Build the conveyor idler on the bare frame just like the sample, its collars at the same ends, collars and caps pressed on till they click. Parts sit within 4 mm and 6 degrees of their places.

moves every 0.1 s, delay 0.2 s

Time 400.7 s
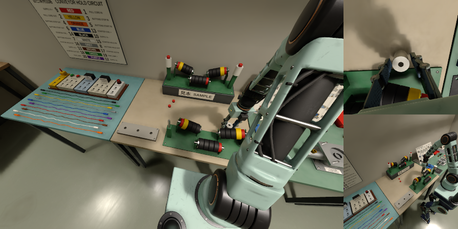C554 R585655343500600500600500501054e556514298

R500500500500500500460
R500500500500500500460
R500500500500500500460
R500500500500500500460
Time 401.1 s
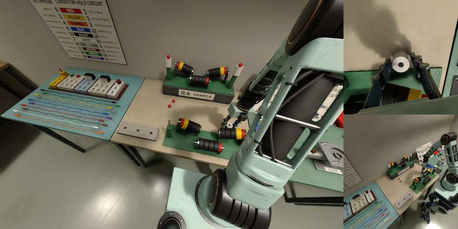C554 R585655343500600500600500501049e557515299

R500500500500500500490
R500500500500500500490
R499493500500500500490
R497481500500501500500
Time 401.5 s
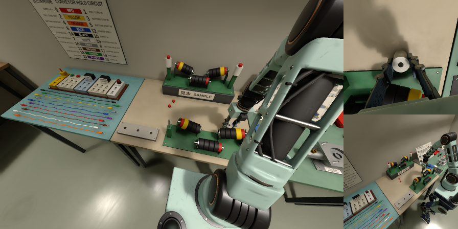C554 R585655343500600500600500501038e557515299

R488471500500504500500
R475465502500508500500
R464464503500512500500
R459467502500513500500
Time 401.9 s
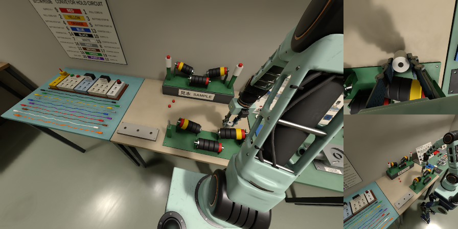C554 R582646343500600500600500496038e553511294

R457471501499513500500
R455473502499513501500
R454475502500513501500
R453476501500513501500
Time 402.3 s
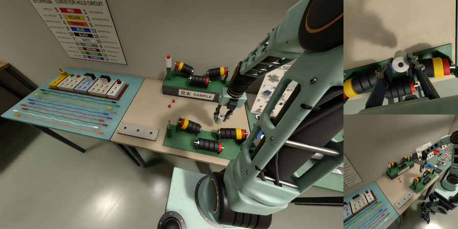C554 R563632344501600500597499477038e543505282

R452476500500513500500
R453477500500513500500
R453479500500513501500
R452479499500513501500
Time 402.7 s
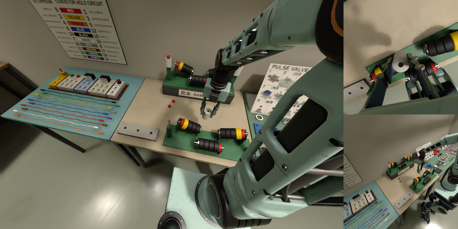C554 R543621344501600500591499459038e538502272

R451480497500513501500
R451480495500513501500
R452481492500513501500
R453482488500513501500
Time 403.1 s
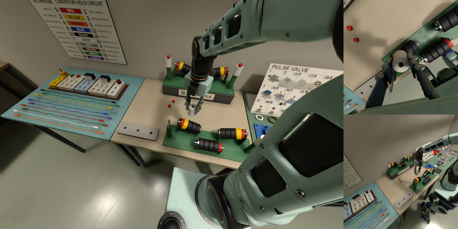C554 R521612342501600500581499441038e536501267

R460486485500511500500
R472490483500508500500
R485495486500505501500
R495499493
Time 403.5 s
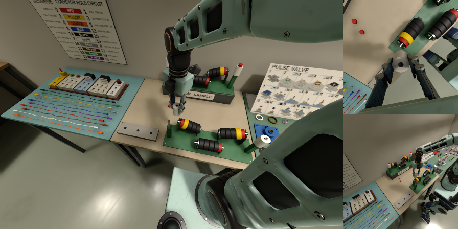C554 R503605337501600500570499428038e534500263

R499500499
hold
hold
hold
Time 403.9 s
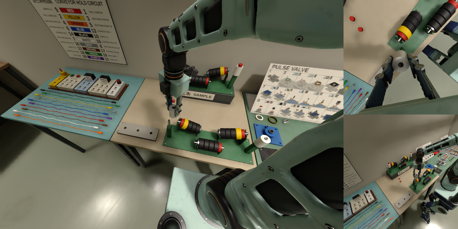C554 R500604334500600500568500426038e535500260

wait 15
R500500500
Re503500503
Re504500504
Re506500504
Re508500505
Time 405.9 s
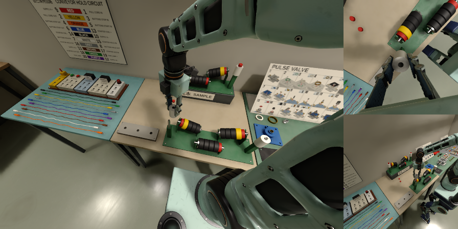C554 R500604334500600500568500426038e535500260

R500500500e511500507
Re518501510
R499501499e526501514
R494500495e530501514
R486499490e532502511
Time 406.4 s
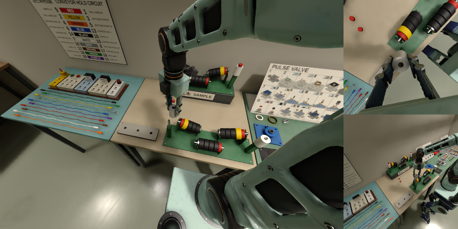C554 R500605334500600500568500426038e535500261

R482500487e529502507
R481502487e524501504
R484503490
R489505493
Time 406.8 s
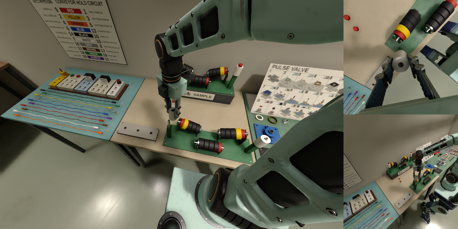C554 R499608332502600497567496426038e537501265

R496507498
R499509500
R500511501
R500514500
